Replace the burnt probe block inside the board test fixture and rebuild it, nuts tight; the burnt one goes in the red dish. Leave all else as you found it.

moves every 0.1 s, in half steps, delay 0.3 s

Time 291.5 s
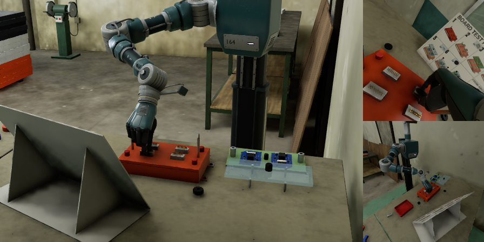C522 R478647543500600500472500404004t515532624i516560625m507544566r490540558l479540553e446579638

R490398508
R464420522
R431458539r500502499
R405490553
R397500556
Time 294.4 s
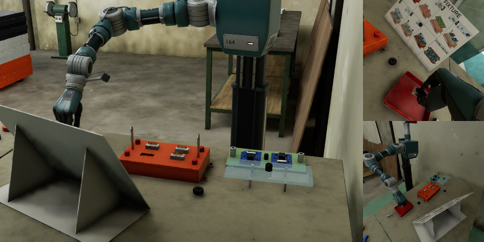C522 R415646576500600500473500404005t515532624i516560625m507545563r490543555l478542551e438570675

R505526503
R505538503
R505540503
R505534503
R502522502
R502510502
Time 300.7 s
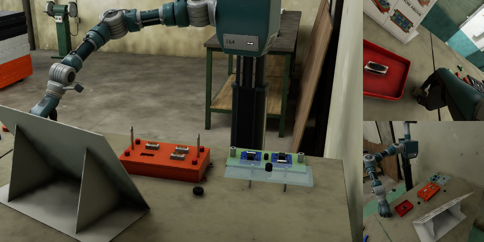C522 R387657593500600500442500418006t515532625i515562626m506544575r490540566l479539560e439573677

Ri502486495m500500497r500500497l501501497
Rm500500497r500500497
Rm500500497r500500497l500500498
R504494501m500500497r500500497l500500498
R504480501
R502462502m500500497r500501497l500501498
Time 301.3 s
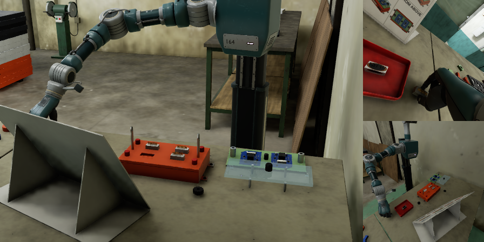C522 R387657593500600500442500418004t515533624i515561625m506544569r490540561l479540555e439573677

R502436502
R504414501m500500497
R504396501m500501498r499501499l500501499
R510392498
R526398488500498500500
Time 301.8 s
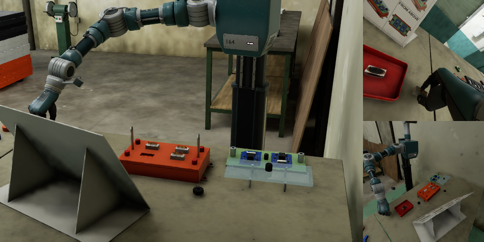C522 R387652593500600500442500418004t515533624i515561625m507544565r490541557l479540552e439571679

R548412477500496500500t502514496r500502499
R574442462500492500500
R590472452500490498500e498492490
R599492446500488498500e495494478
R601498446500488500500
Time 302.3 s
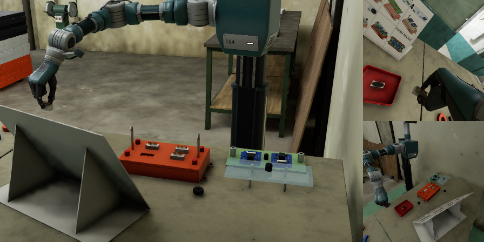C522 R392624590499600500443499418005t515533624i515561625m507545563r490542556l478542551e439564685

R601498448500490500500
R601498448500490500500
R601498448500490500500
R601498446500490500500
R601498446500488498500e498500443
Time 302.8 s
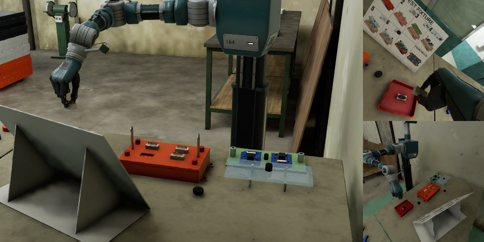C522 R416621577499600500452500413005t515533624i515561625m507545563r490543556l478542551e438564680

R603500447500488498500
R601498448500490500500
R601500448500490500500
R601498446500490500500
R601498448500490500500e513504426
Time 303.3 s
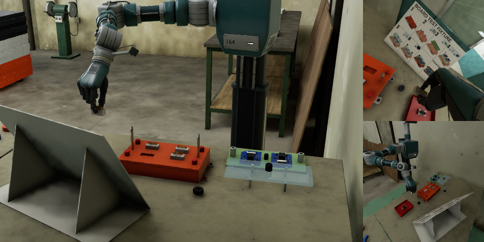C522 R442621563500600500460500408005t515533624i515561625m507545563r490543556l478542551e438564667

R601498448498490500500e518500421
R598504451498490500500
R574532462500492500500
R546562476500494500500
R521584492
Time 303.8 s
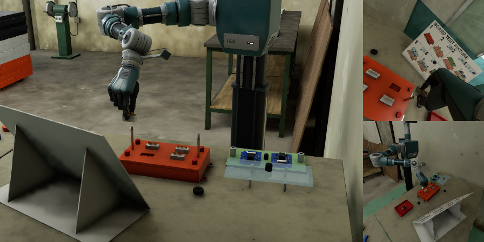C522 R465621551500600500468500405005t515533624i515561625m507545563r490543556l478542551e440566648

R508588498
R502572502e507532496
R502550502e505518497
R502522502
hold
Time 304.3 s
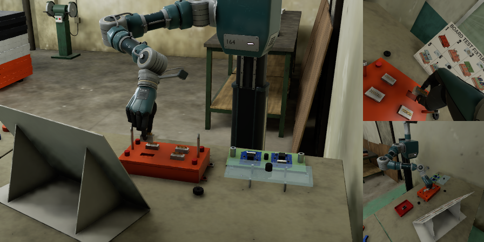C522 R478637544500600500473500404005t515533624i515561625m507545563r490543556l478542551e444574639

R502500502
hold
hold
hold
R504500499500502500500t501512496i502488496
R502502498500504500500t501511497i502489497
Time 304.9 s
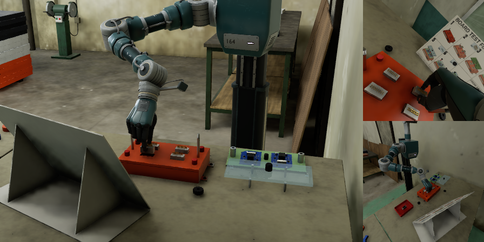C522 R478644544500600500473500404005t515533624i515561625m507545563r490543556l478542551e445577639

R502504498500504500500t501510497i502490497
R502506500t500509497i501491497
R502508502
R500508502t501508498i501492498
R502508502
R502508502r500500501
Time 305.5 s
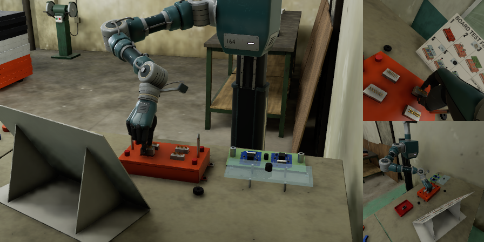C522 R478645543500600500471500404005t515533624i515561625m507545563r490543556l478542551e446578638

R502508502
R502506502m500500501
R504504501l500500501
Rr500499500
hold
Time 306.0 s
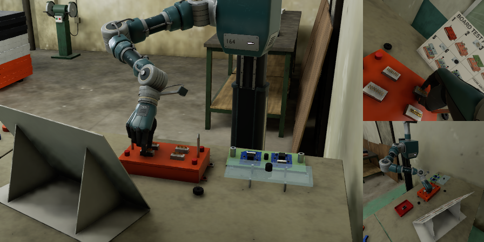C522 R478647543500600500471500404005t515533624i516561626m507545563r490543556l478542551e446579638

hold
R502500500
hold
hold
hold
R502498502
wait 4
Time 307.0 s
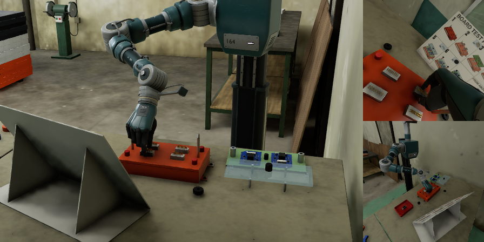C522 R478647543500600500471500404005t515533624i516561626m507545564r490542557l478542552e446579638

Rt500504499i500496499
Rt500499500i500499500
Ri500501500
Rt500499500i500502500
Rt500498500i500502500
Rt500497500i500503500
Rt500495500i500504500m500500502r500499502l500500501
Rm500497504r500497504l501497503
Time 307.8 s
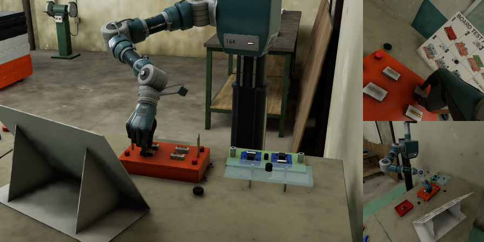C522 R478647543500600500471500404008t515531625i515563626m507545564r490542557l478542552e446579638

Rm500499504r500499506l500499503
Rm500498505l501498503
Rr500499503l501498503
Rm500499503r500500502l501499503
Rm500500502r500500502
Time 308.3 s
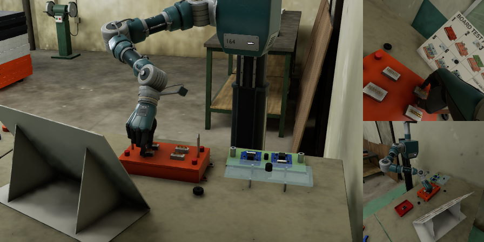C522 R478647543500600500471500404014t515526625i515568626m507543568r490540561l478540554e446579638

Rr500500502
Rm499501502l500500501
Rr500500501l500500501
hold
Rm500501501
hold
R502500502
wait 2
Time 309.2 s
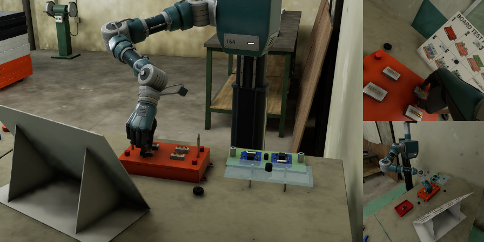C522 R478647543500600500471500404015t515526625i515568626m506543574r490540566l479539559e446579638

R502486502
R503466503i499500499
R504436501
R506414501
R523400501e495456495
R542404505500498500500e498452488
R559432506500478502500e500468490
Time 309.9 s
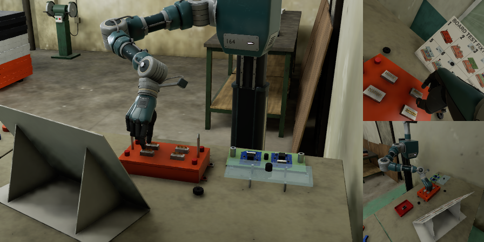C522 R478638544500600499471500404015t515526625i515568625m506544574r490540566l479539559e445576639

R569466508502456502500e501486494
R588490510502442500500e504494489
R607498512500440500500
R617500512500440500500
R619500512502442500500
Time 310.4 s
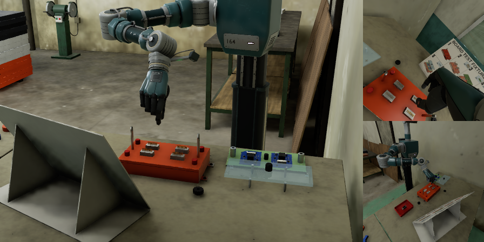C522 R490621545500600500491500400015t515526625i515568625m506544574r490540566l479539559e444568637

R617500512502442500500
R617500514500442500500e528500451
R617500514500440500500e534496446
R617500514500440500500
R617502514502442500500
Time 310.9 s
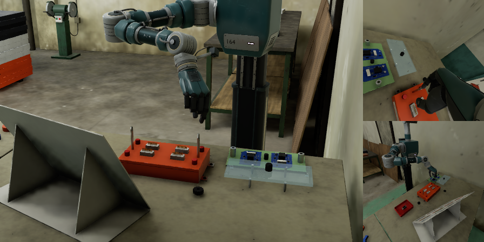C522 R519621548499600500543500410015t515526625i515568625m506544574r490540566l479539559e449568628

R617500514502442500500
R615500514502442500500
R612504515500442498500
R597514512500446498500
R578528510500452500500e559524459
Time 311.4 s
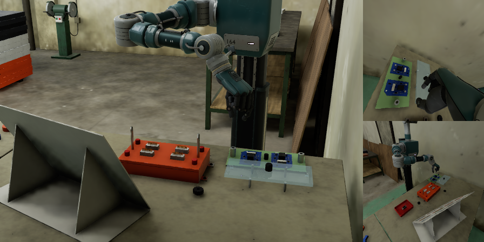C522 R549622552499600500583501444015t515526625i515568625m506544574r490540566l479539559e461568612

R555560507500470500500e548536474
R536590505e532550489
R517604505
R505598503
R500576502
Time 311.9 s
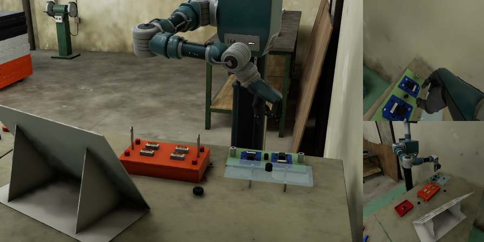C522 R569631554499600500598501479015t515526625i515568625m506544574r490540566l479539559e476574599

R500552502
R502526502
hold
hold
hold
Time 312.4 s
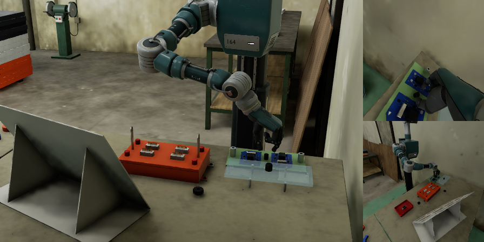C522 R570650554500600500598500478015t515526625i515568625m506544574r490540566l479539559e480587601

hold
R500508500
R498516500
R498520502
R500518502
R502512502
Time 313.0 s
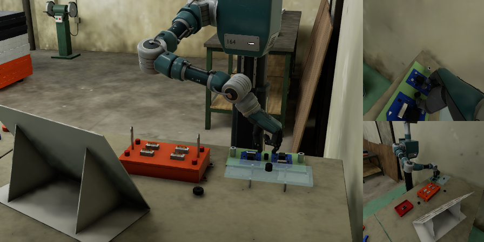C522 R570652554500600500598500478015t515526625i515568625m506544574r490540566l479539559e480588601

hold
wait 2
Rt500506500i500497501
hold
Rt500505500i500495500
Rt500505500i501493500
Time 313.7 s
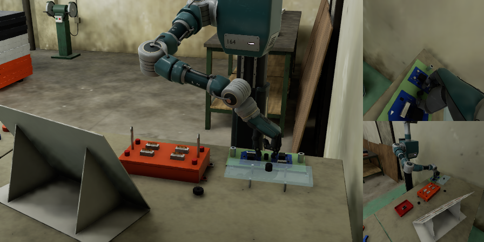C522 R570655554500600500598500478015t515526625i515568625m506544574r490540566l479539559e481590602

Rt500505500i501493500
Rt500505500i501494500
Rt500501499i500497499
Rt501508497i501491497m500500499r500500499
Rt501514495i502485495m500500497r500500497l501501498
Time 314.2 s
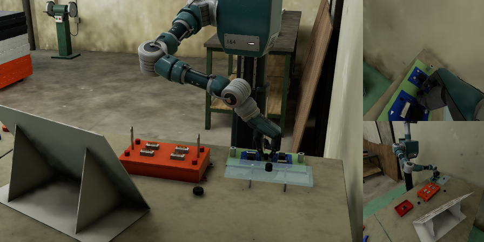C522 R570655554500600500598500478004t515533625i516561626m506544574r490540566l479539559e481590602

R500500502t502518494i503482493
Rm500500497r500500497l501500497
Rm500500497r500500497l500500498
Rm500500497r500500497l500500498
Rt501512496i502488496m500500497r500500497l500500498
Rt501508498i501492498m500500497r500500497l500501498
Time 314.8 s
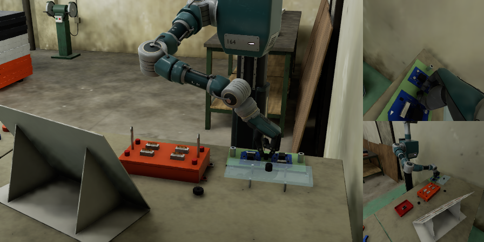C522 R570655554500600500598500478001t515535624i516558626m506544571r490540563l479539556e481590602

Rm500500497l500501498
Rm500500497r500501498l500501498
R500500502m500500497
hold
Ri502491497r499501499l500501499
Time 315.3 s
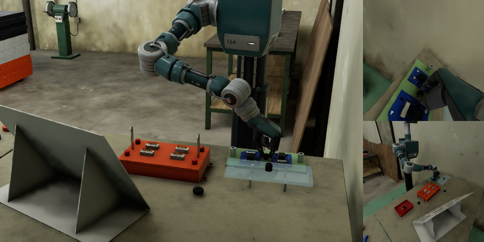C522 R570655554500600500598500478002t515535624i516559626m506544566r490540559l479540553e481590602

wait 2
Rt502513496i502485495r500501500
Rt502518493i503481492m500501500
Rt502519493i503480492r500501499
Rt502520493i503479492m500501499
Ri503478491r500501499
Rt502517494i503482493
Rt502515495i501483494l501498502
hold
